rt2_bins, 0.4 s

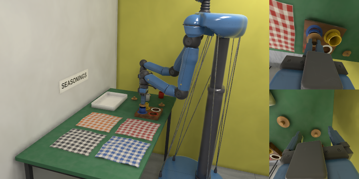R 540 -347 899, 0 0 -100, 0 -100 0, 94. L 408 106 912, 0 0 -100, 1 -100 0, 16. Base. Camera -34 1864 1614, 27 -91 -31, -95 -29 4

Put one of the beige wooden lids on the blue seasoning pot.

0 128 128 128 128 128 128 0 128 128 126 128 128 128 229 128 128 128
